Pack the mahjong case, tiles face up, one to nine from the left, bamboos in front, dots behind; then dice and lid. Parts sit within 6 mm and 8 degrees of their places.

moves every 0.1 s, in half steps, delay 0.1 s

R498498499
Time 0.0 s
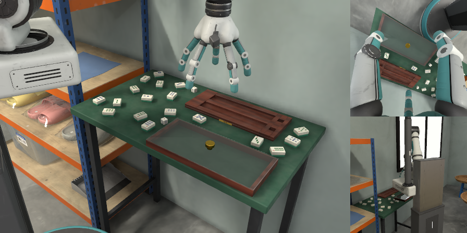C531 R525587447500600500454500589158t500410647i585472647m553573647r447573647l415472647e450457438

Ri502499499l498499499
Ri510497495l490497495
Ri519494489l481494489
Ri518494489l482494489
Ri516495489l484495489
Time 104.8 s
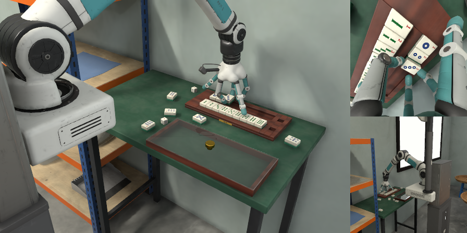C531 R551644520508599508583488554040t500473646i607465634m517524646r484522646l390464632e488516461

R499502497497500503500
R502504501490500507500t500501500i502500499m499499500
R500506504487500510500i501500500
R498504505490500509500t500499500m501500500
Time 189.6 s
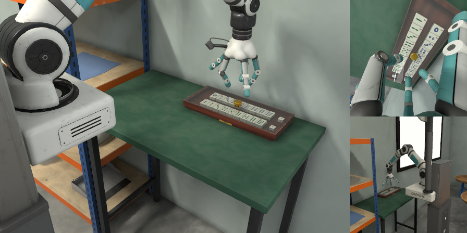C531 R551617501502600500592498539052t500466647i613463629m520528647r480527647l387463629e483498448

R450494434
R467498455
R484500478
R494498493
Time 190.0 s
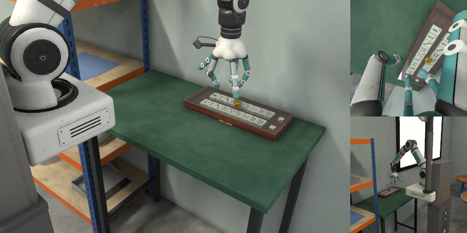C531 R541614488502600500592499539052t500466647i613463629m520528647r480527647l387463629e475488441

hold
hold
hold
hold
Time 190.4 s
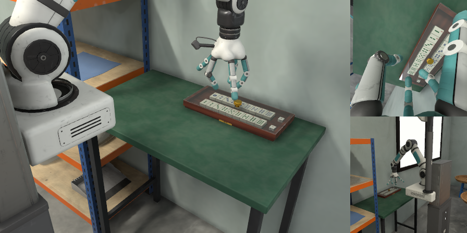C531 R540614487501600499592499539052t500466647i613463629m520528647r480527647l387463629e475487440

hold
hold
hold
hold
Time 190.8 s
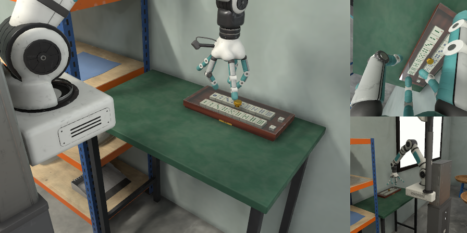C531 R540614487501600499592499539052t500466647i613463629m520528647r480527647l387463629e475487440

hold
hold
hold
hold
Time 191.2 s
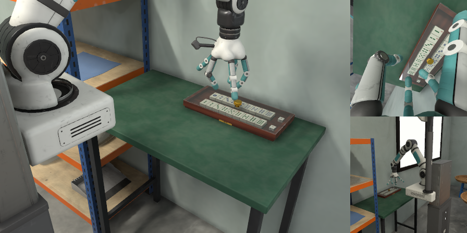C531 R540614487501600499592499539052t500466647i613463629m520528647r480527647l387463629e475487440

done
